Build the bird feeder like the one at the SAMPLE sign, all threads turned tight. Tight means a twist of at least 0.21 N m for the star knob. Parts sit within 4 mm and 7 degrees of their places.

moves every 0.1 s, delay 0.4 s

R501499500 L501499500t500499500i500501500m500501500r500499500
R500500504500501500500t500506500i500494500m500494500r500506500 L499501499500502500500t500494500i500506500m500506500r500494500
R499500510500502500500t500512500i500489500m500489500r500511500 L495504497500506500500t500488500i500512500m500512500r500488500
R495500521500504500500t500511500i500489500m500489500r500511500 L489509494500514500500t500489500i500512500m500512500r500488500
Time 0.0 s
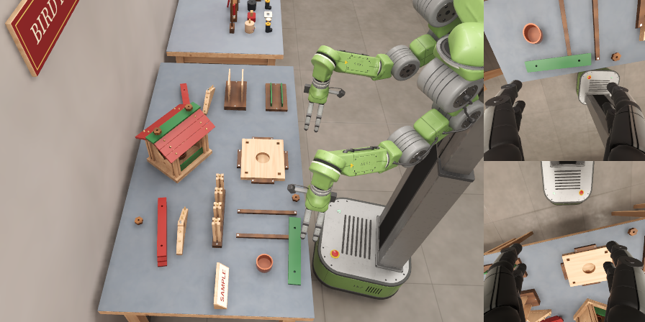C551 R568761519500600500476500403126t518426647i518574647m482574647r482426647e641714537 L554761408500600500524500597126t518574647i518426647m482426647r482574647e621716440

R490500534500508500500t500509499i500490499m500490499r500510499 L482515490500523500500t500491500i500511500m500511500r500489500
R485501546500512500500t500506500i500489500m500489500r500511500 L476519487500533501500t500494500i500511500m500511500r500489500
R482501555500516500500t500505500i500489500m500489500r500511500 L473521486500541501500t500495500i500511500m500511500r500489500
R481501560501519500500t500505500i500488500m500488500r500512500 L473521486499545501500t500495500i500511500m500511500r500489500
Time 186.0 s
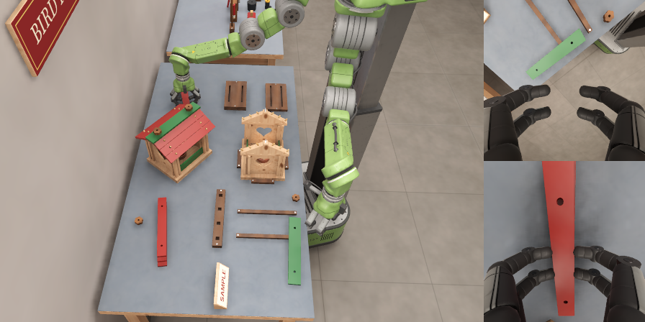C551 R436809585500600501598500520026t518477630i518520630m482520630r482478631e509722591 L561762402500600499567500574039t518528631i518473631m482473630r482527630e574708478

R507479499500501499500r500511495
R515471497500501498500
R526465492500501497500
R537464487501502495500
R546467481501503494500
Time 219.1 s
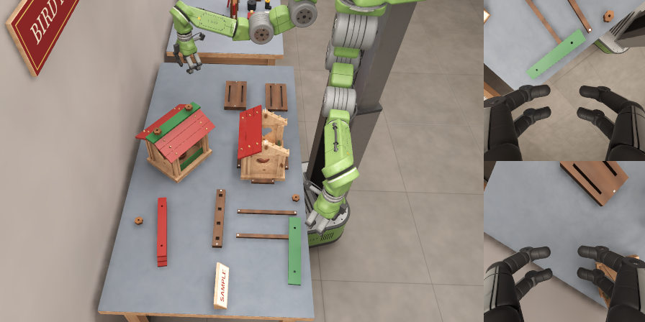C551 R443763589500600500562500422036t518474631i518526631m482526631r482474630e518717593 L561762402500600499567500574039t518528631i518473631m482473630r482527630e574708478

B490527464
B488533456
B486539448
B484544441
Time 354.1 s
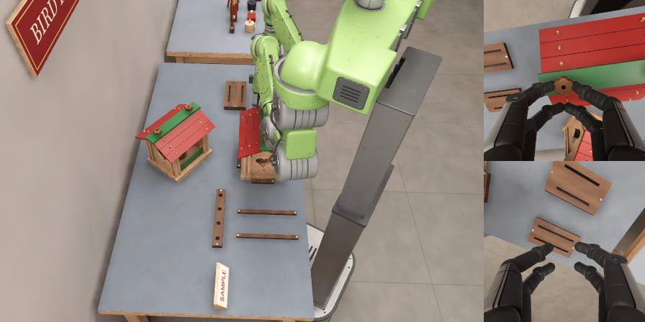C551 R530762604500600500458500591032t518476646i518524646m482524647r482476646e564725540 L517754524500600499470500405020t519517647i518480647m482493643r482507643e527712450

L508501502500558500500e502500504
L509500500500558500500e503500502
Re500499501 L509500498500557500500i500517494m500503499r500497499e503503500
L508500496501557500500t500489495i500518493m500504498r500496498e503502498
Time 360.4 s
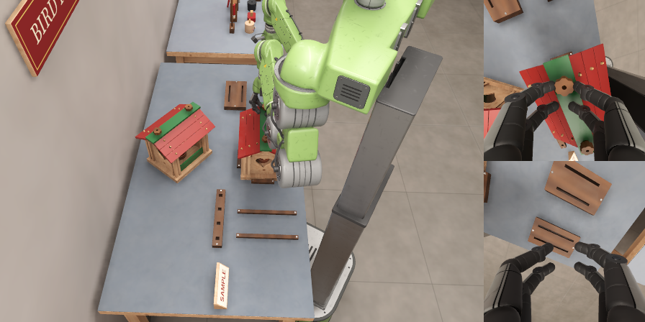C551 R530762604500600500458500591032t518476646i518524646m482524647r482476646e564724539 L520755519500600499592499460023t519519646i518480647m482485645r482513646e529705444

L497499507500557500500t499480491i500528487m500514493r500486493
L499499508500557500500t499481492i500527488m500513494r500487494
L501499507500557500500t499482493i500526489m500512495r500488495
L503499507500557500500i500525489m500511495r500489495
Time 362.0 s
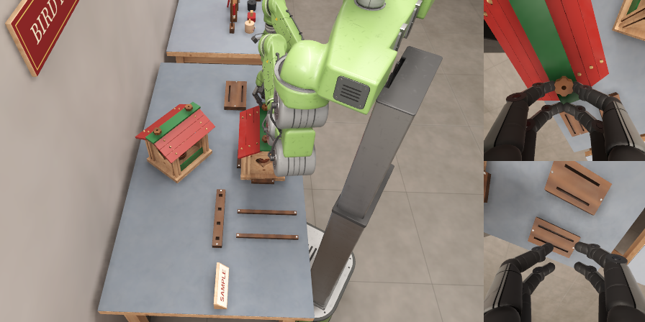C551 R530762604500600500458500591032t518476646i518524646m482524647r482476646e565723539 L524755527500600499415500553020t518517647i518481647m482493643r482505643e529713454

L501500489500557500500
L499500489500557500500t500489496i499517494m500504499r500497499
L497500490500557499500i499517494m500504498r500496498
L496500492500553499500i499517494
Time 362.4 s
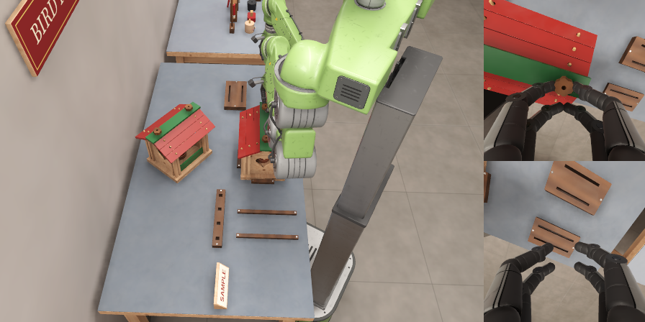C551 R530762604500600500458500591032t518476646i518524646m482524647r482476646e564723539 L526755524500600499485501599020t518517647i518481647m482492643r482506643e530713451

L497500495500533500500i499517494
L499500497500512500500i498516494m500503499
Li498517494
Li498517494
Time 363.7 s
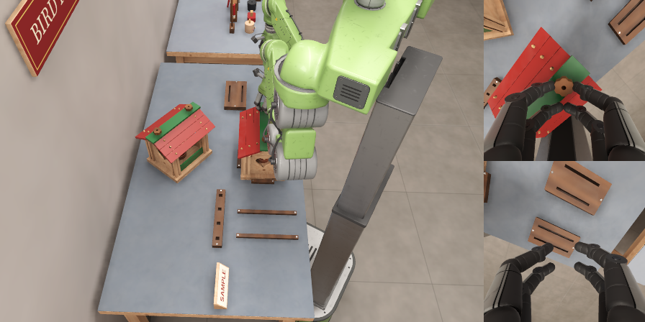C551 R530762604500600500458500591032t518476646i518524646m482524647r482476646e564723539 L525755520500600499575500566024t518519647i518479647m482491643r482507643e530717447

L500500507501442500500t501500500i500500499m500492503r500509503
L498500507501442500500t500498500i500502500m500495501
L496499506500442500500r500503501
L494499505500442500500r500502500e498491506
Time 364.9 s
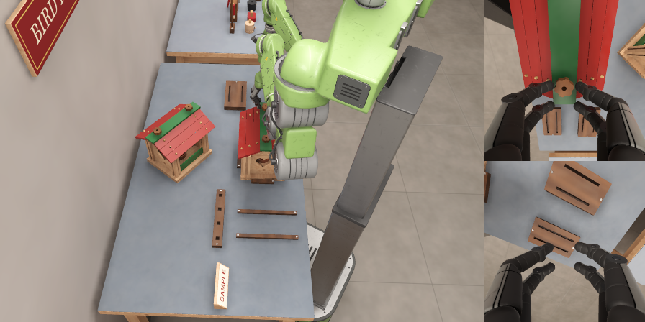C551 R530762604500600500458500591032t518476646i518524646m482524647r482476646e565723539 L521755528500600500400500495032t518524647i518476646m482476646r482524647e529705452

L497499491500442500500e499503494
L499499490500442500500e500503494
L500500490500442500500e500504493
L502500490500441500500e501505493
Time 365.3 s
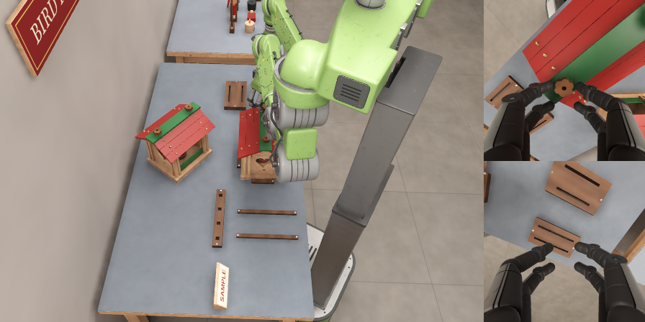C551 R530762604500600500458500591032t518476646i518524646m482524647r482476646e564723539 L518755526500600499441499419032t518524647i518476646m482476646r482524647e528703450

L504499490500441500500e501505494
L506499492500442500500e502502494
L507500493500442500500e502501496
Re500499501 L508499495500442501500e502503497
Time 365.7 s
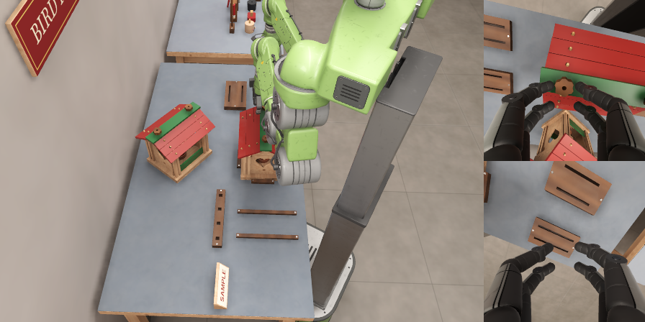C551 R530762604500600500458500591032t518476646i518524646m482524647r482476646e564723539 L518755522500600500524499403032t518524647i518476646m482476646r482524647e528704447

L509499496500442501500e502502499
L509499498500442500500e502498500
L509500500500441500500e502496501
L508500501500445500500e501496502
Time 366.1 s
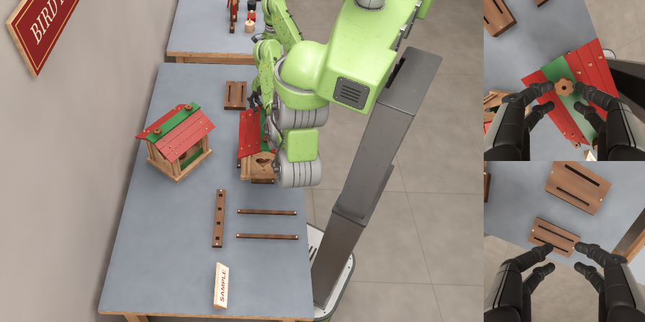C551 R530762604500600500458500591032t518476646i518524646m482524647r482476646e564724539 L520755519500600500590500457032t518524647i518476646m482476646r482524647e529705444

L505499501500466500500
L502499499500488500500
hold
hold
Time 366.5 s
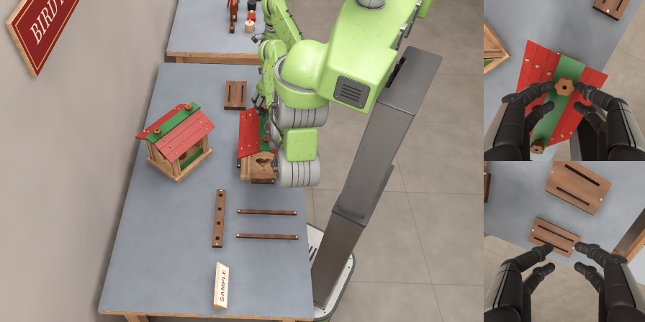C551 R530762604500600500458500591032t518476646i518524646m482524647r482476646e564723539 L524755519500600499591501542032t518524647i518476646m482476646r482524647e530705443

Lt500497500i500502500m500502500r500497500
L500500499501501500500t500495500i500504500m500504500r500495500
Li500504500
L500499498500501500500t500495500i500504500m500504500r500495500
L500499498500503500500t501500500i500505500m500504500r500495500
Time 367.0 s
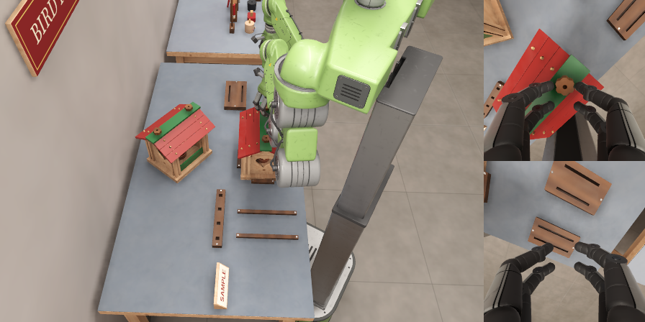C551 R530762604500600500458500591032t518476646i518524646m482524647r482476646e565723539 L525755519500600499581501559031t518524647i518476646m482476646r482524647e530704444

L500500498500505500500i500499500m500504501
L499500498500509500500t500498499i500501499m500499500r500499499
L498500497500515500500t499488496i500514495m500512495r500487495
L496499497500531500500t499479492i500528488m500525488r500475488
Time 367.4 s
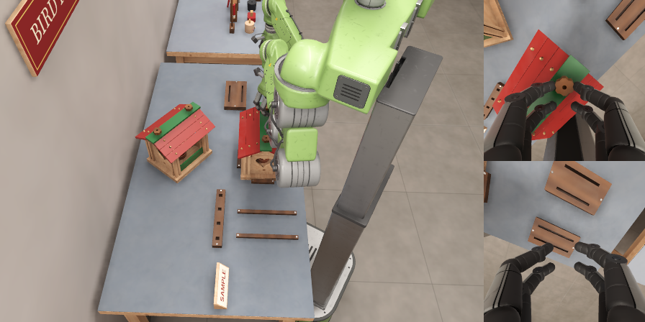C551 R530762604500600500458500591032t518476646i518524646m482524647r482476646e565723539 L524755520500600500582500558024t518519647i518479647m482481646r482518647e530704444

L493499497500548500500t500473487i500537481m500532482r500468482
Re500499501 L491499498500556500500t500475488i500535482m500521488r500479487e497512503
Re500498500 L491499499500557500500t500477489i500532484m500518490r500482490e497513505
Re500498500 L492499501500557500500t500479491i500529486m500515492r500485492e497512507
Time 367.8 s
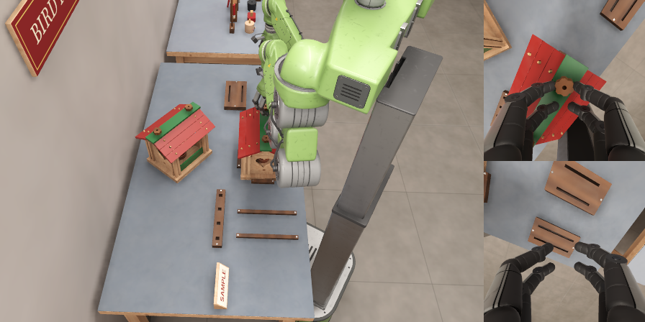C551 R530762604500600500458500591032t518476646i518524646m482524647r482476646e565723539 L524755519500600499591500540022t518518646i518480646m482488644r482510644e530705443

L493499503500557500500t500481492i500527488m500514494r500487493
L494499505500557500500t500482493i500526489m500512495r500488494
L496499506500557500500i500525490m500511495r500489495
L497499507500557500500t500483493i500524490r500490495
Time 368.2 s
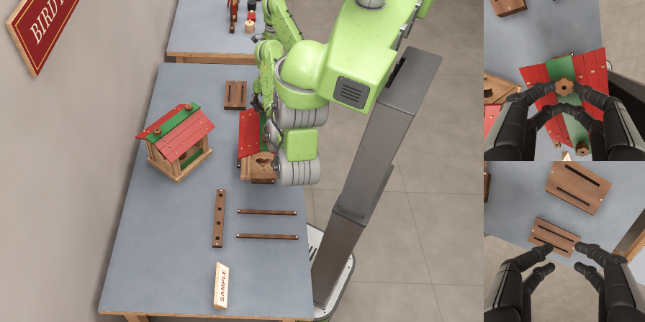C551 R530762604500600500458500591032t518476646i518524646m482524647r482476646e565723539 L520755519500600499592500460019t518517646i518481646m482494642r482504642e529709444

L499499507500557499500t500484494i500523491m500509496r500491496e498500510
L501500507500557499500t500485495i500521492m500508497r500492497e499497508
L503500507500557500500t500486494i500520492m500507497r500493497e500500508
Re499500501 L505499506501557500500t500487495i500519493m500506497r500494497e501501508
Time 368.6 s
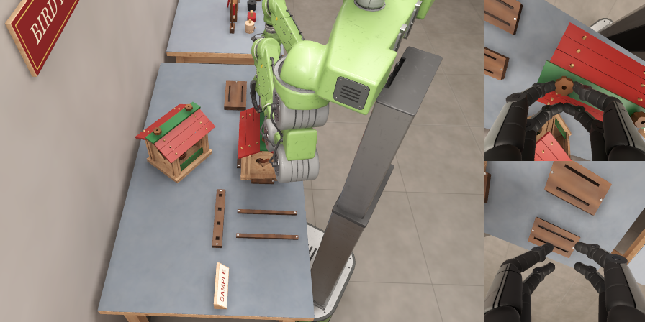C551 R530762604500600500458500591032t518476646i518524646m482524647r482476646e565722539 L518755522500600499529499404020t518517646i518481646m482493642r482505642e528713448

Re500498501 L506499505500557500500t500488495i500517494m500504498r500496498e501501507
L507500504500557500500t500489496i500516495m500503499r500497499e502501506
L509500502500557499500i500515495e502500503
L510500500500557499500m500503499r500498499e502500501
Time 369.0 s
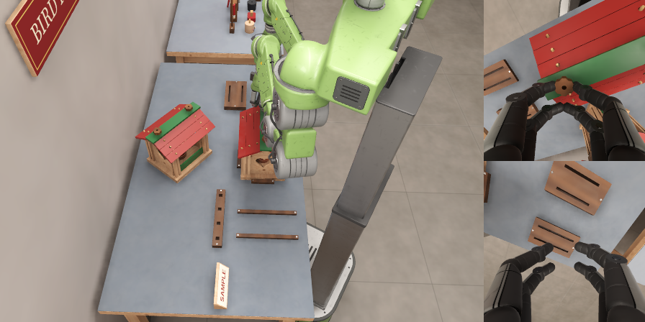C551 R530762604500600500458500591032t518476646i518524646m482524647r482476646e565723539 L518755526500600499446499416020t518517647i518481646m482493643r482505643e528713452

L509500499501557500500t500490496m500502499e503501500
L509500497501557500500i500514495e503501498
L509500494500557500500r500498499e503500497
L507500493500557500500i500515495e502501495
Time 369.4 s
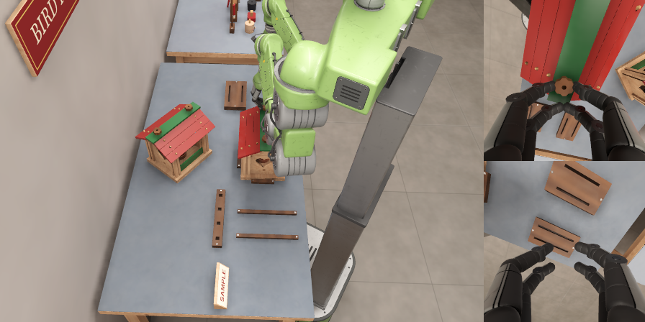C551 R530762604500600500458500591032t518476646i518524646m482524647r482476646e565722539 L521755528500600499401500486021t518517647i518481647m482492643r482505643e528713454

L506500492500557500500t500489496m500503498r500497498e502502494
L505499490500557500500i500516494m500504498r500496498e501501493
L503500490500557499500e501499492
L501500490500557499500t500488496i500517494m500505498r500496498e500499492
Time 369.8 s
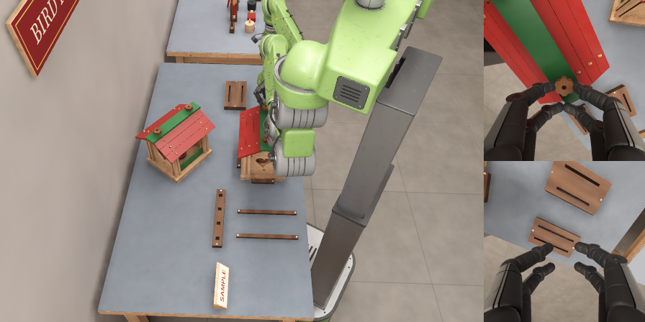C551 R530762604500600500458500591032t518476646i518524646m482524647r482476646e565722539 L525755527500600499425500566021t518518647i518481647m482492643r482506643e530713453

L499500489500557500500i500518494r500495498
L497500490500557500500
L496500492500553500500i500517494
L497500495500533500500
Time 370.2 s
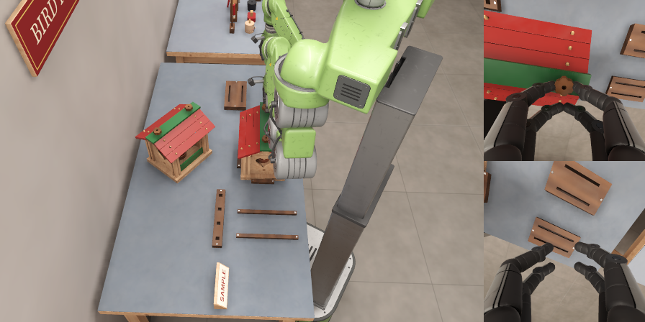C551 R530762604500600500458500591032t518476646i518524646m482524647r482476646e565722539 L526755523500600499501501600021t518518647i518481647m482493643r482505643e530714450

L499500497500512500500t500489496i500516495m500503499r500497499
hold
Li500515495
Lt500492497i500511496m500502499r500498499
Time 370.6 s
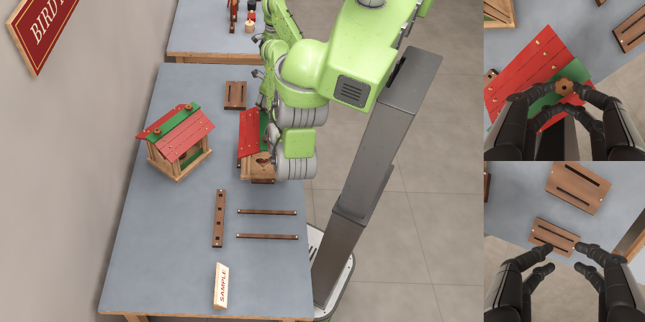C551 R530762604500600500458500591032t518476646i518524646m482524647r482476646e565721539 L525755520500600500572500569020t518518647i518481647m482493643r482505643e530717447

L500500499500499500500t500497499i500504499m500501500r500499500
L500500499500498500500t500501500i500499500m500499500r500501500
L500500499500496500500t500501500i500499500m500499500
L501500500500490500500t500502500i500498500m500498500r500502500
L503499502500472500500t500502500i500498500m500497500r500503500
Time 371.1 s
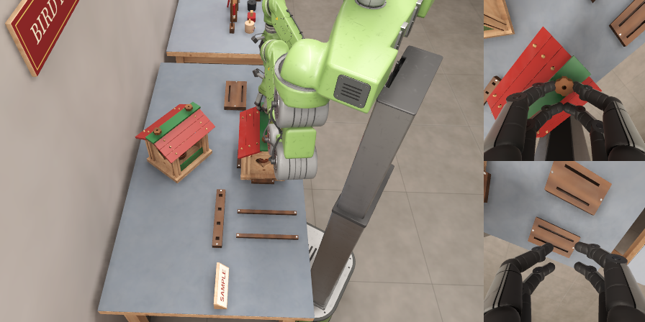C551 R530762604500600500458500591032t518476646i518524646m482524647r482476646e565721539 L525755520500600500575500566021t518518647i518481647m482492643r482506643e530717447

L504499505500453500500t500505500i500495500m500492501r500509501
L503499507500444500500t500505499m500489502r500513502
L502499507500443500500m500490502r500512502
L500499507500443501500t500500499i500500499m500492502r500509502
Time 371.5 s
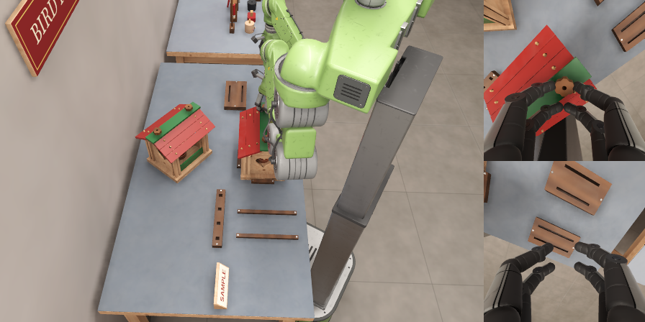C551 R530762604500600500458500591032t518476646i518524646m482524647r482476646e565722539 L525755520500600500565500576026t518520647i518479647m482491643r482507643e530717447

L498499507501442501500t500499500i500502500
L496499506501443500500m500497501r500503501
L494500505500443500500i500501500
L493500503500443500500
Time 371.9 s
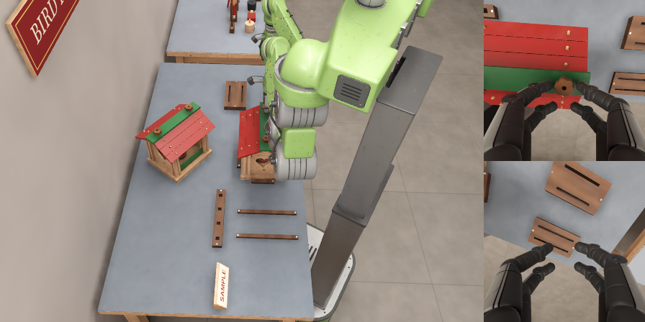C551 R530762604500600500458500591032t518476646i518524646m482524647r482476646e565722539 L526755524500600499488501599035t518526646i518474647m482480645r482519645e530712449

L492499502501442501500e497494502
L492499500500442501500
L492499498500443500500
L492499496501443500500
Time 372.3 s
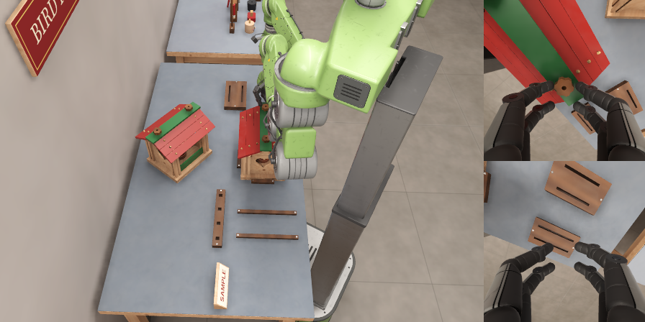C551 R530762604500600500458500591032t518476646i518524646m482524647r482476646e565722539 L524755527500600499417501555032t518525646i518476647m482477646r482523646e530706451

L493499495501443500500e498497497
L494499493500443500500e498501497
L495499492500443500500e499502496
L496500491500442501500e499503495
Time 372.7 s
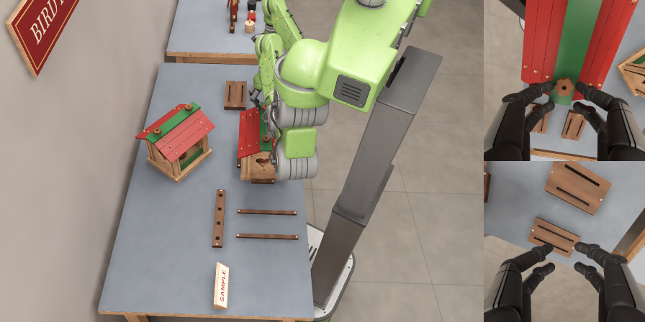C551 R530762604500600500458500591032t518476646i518524646m482524647r482476646e565722539 L520755527500600499404500472032t518524646i518476647m482477646r482523646e529703452

L498500490500442500500e500505494
Re499500501 L500500489500442500500e500507494
L502499490500443500500e501503494
L504499491500443500500e501501494
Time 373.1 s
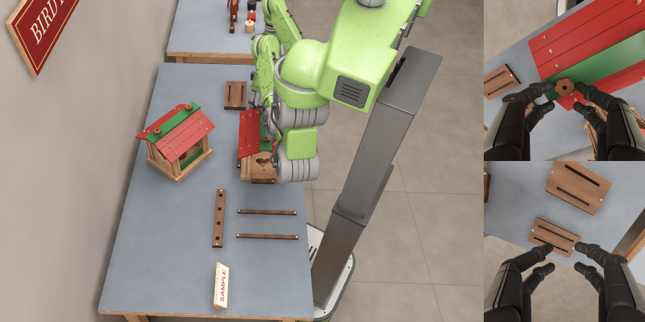C551 R530762604500600500458500591032t518476646i518524646m482524647r482476646e565722539 L518755525500600500459500409032t518524646i518476647m482477646r482523646e528702449

L505499492500443500500e502502495
Re500499501 L507500493500442500500e502504496
L507499494500446500500e502503497
L505499496500467500500e501501499
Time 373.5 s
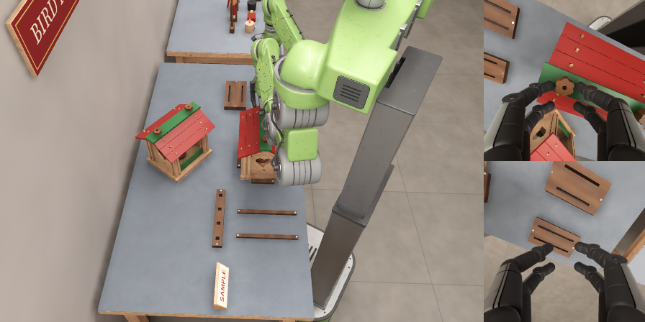C551 R530762604500600500458500591032t518476646i518524646m482524647r482476646e565722539 L518755521500600500543500410032t518524646i518476647m482477646r482523646e528704446

L502499498500488500500e500500501
hold
hold
L500500498500501500500t500498500i500503500m500502500r500498500
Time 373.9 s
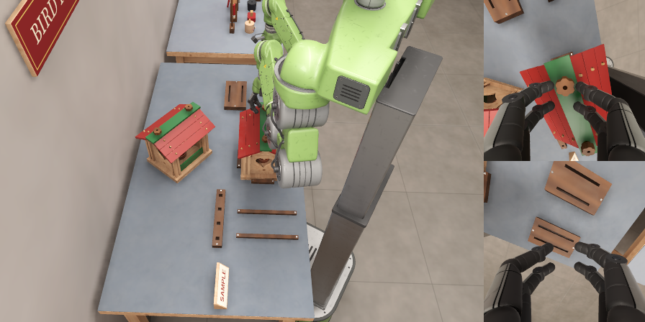C551 R530762604500600500458500591032t518476646i518524646m482524647r482476646e565721539 L520755519500600500595500468032t518524646i518476647m482477646r482523646e529705443

Lt500495500i500505500m500504500r500496500
L501499499500501500500i500505500
L500499499500502500500t500495500i500505500m500504500r500496500
L500500499500503500500t501500500i500505500m500504500r500496500
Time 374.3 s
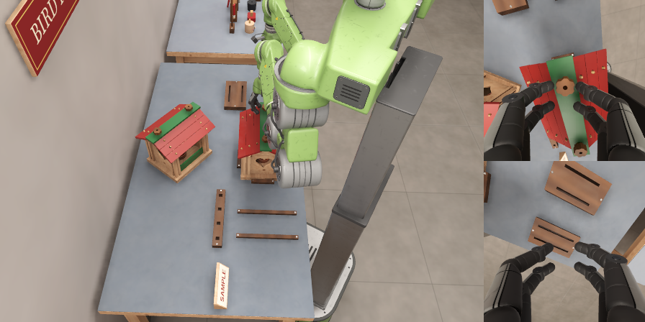C551 R530762604500600500458500591032t518476646i518524646m482524647r482476646e565721539 L520755519500600500596500473032t518524646i518476647m482477646r482523646e529705443

L500500499500505500500t500501500i500500499m500504501r500496501
L499499499500509500500t500494498i500508497m500506498r500495498
L498499499500512500500t500484494i500520491m500518492r500483492
L498500500501515500500t500479492i500527488m500523488r500477488
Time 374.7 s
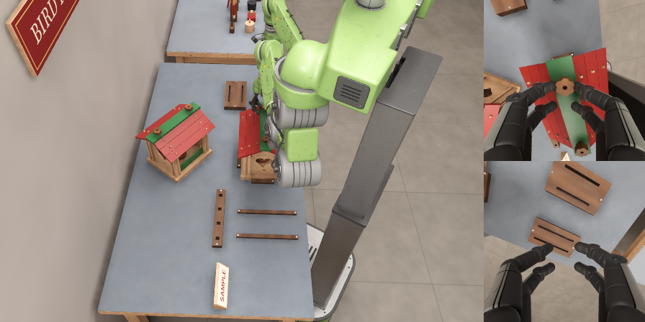C551 R530762604500600500458500591032t518476646i518524646m482524647r482476646e565721539 L520755519500600499596500470023t518520647i518481647m482481646r482519646e529705444

L498499500501518500500m500518491r500482491
L498499500500519500500i500527488m500512494r500487494
L498499501500519500500m500511495r500488495
L498499501500519500500i500526489r500489495
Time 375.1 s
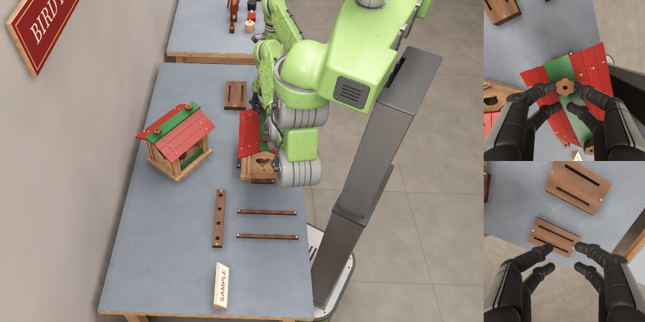C551 R530762604500600500458500591032t518476646i518524646m482524647r482476646e565721539 L520755519500600499590499457020t519519646i518482646m482493642r482508642e529706444

L498499501500521500500
L497499503500534500500
L497499505501549500500t500483493i500525489m500510495r500490495
L498499507501556500500t500482493m500511495
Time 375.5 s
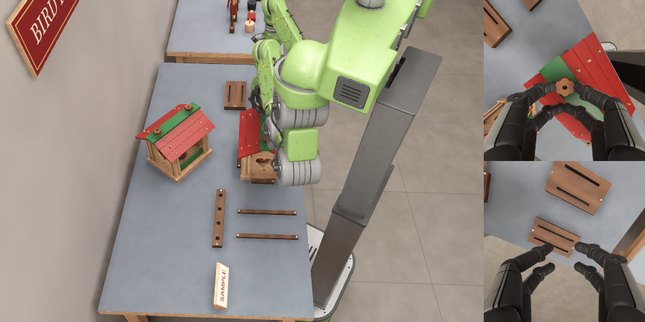C551 R530762604500600500458500591032t518476646i518524646m482524647r482476646e565721539 L519755520500600499574499433020t519518646i518482646m482494642r482505642e528707445

L499499507500557500500t500481492i500527488m500513494r500488494
L501499507500557500500m500512494
L503499507500557500500t499482492i501526488
L505499506500557500500t499482493i501526489m500511495r500489495
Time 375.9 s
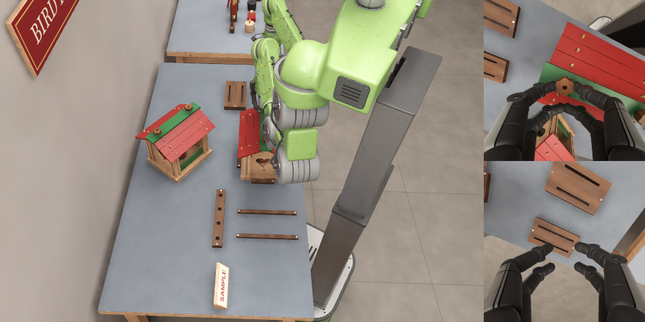C551 R530762604500600500458500591032t518476646i518524646m482524647r482476646e565721539 L517755522500600500524500403020t519518646i518482646m482494642r482505642e528709447

L507499505500557499500
L508499504500557499500t500483493i501525489m500510495r500490495
L509499502500557500500e502502503
L510500500500557500500i501523490m500509495r500491495e503499500
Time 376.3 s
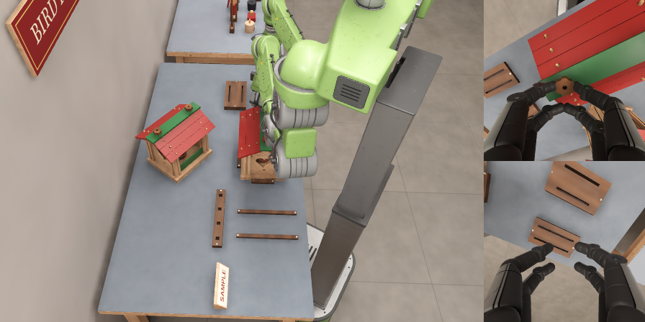C551 R530762604500600500458500591032t518476646i518524646m482524647r482476646e565721539 L518755526500600499442499418020t518518646i518482646m482494642r482505642e528712452

L510499498500557500500t500484494m500509496r500492496e503500499
L509499496500557500500i501523491m500508496e502501497
L508500494500557499500e502501496
L507500493500557499500i501522491e502500495
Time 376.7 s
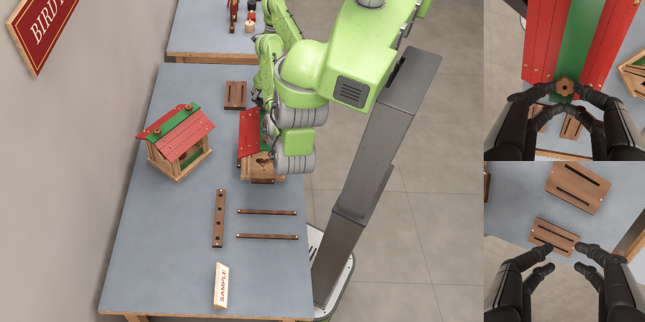C551 R530762604500600500458500591032t518476646i518524646m482524647r482476646e565721539 L521755528500600499400500491020t518518646i518482646m482494642r482506642e528714454

L506499492500557500500i501522491e502500493
L504500490500557500500t500485494i501522491m500507497r500493497e501501493
L502500490500557500500i501521491e501501493
L501499489500557499500e500502493
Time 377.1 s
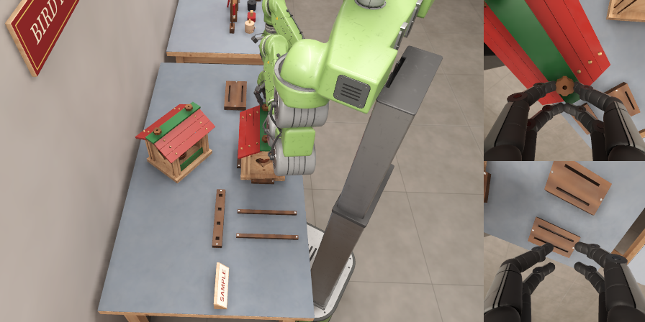C551 R530762604500600500458500591032t518476646i518524646m482524647r482476646e565721539 L525755527500600499428501569020t518518647i518482646m482494642r482506642e530714453

L499500490500557499500e499505494
L496500490500557500500
L495500491500553500500
L497500495500533500500
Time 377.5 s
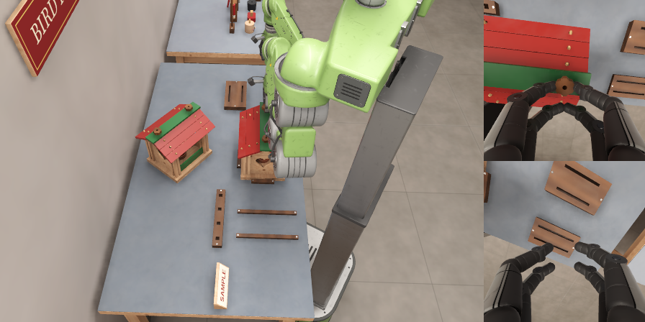C551 R530762604500600500458500591032t518476646i518524646m482524647r482476646e565721539 L526755523500600499505501600020t518518646i518482646m482494642r482506642e530714450

L499499498500512500500t500486494i501520492m500506497r500494497
hold
hold
L501500499500498500500t500489496i500516494m500505498r500495498
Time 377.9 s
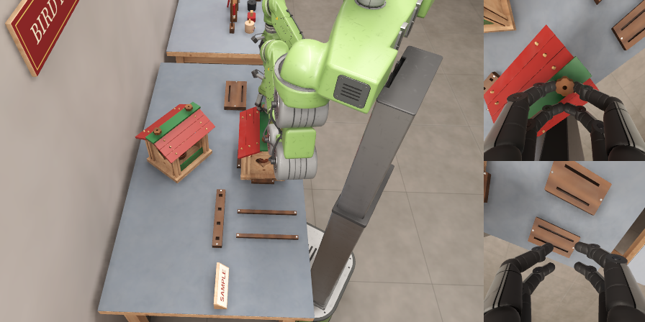C551 R530762604500600500458500591032t518476646i518524646m482524647r482476646e565721539 L525755520500600500575500566020t518518646i518482646m482494642r482506642e530717447

L501500499500497500500t500496499i500506498m500502499r500498499
L501499499500496500500t500501500i500499500m500499500r500501500
L501500499500491500500t500501500i500499500m500499500r500501500
L503500502500472500500t500502500i500499500m500498500r500502500
